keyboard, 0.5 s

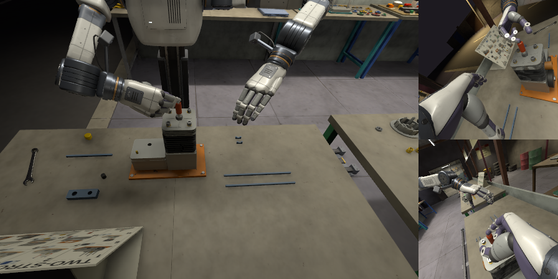R -94 335 485, 49 55 68, 81 -1 -58, 16, tips 15 25 125, 16 69 125, 6 43 74, -10 40 66, -22 39 60. L 132 353 460, -11 98 -13, 64 17 75, 96, tips 15 19 119, 21 -112 121, 4 -112 122, -12 -113 118, -28 -111 98. Base. Camera 626, 3 72 69, 100 -5 0

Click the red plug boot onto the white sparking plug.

R> a1 f24 w1 x1 index 0 -1 0
